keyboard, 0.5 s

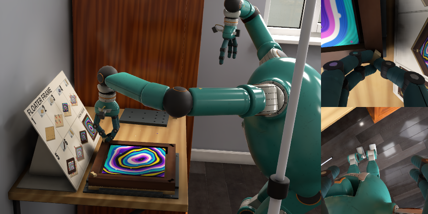R 316 453 1791, 0 100 0, 49 0 87, 113, tips 0 -65 145, 12 64 147, -12 65 146. L -166 668 1389, -2 100 4, -98 -3 18, 0, tips 0 7 144, 12 -9 146, -12 -3 144. Base. Camera 736, 2 36 93, 100 -5 0

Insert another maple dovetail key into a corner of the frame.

R> x1 L> a1 f2 w1 k2 l2
